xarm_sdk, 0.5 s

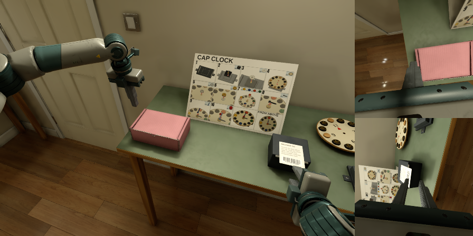R 622 -484 93, 85 2 -53, -53 -1 -85, 32. L 739 143 136, 16 1 -99, 4 -100 0, 0. Base. Camera 166 -305 644, 69 31 -65, 37 -93 -4
right.set_servo_cartesian([622.1, -484.1, 93.0, -122.2, 0.1, -88.6])
right.set_gripper_position(213)
left.set_servo_cartesian([738.6, 143.3, 136.4, -179.9, -8.9, 2.0])
left.set_gripper_position(0)
base.move(0.0, 0.0, 0.0)

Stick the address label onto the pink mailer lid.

right.set_servo_cartesian([658.2, -480.6, 86.7, -121.9, -0.1, -87.7])
left.set_servo_cartesian([738.6, 143.2, 136.2, -179.9, -8.9, 2.0])
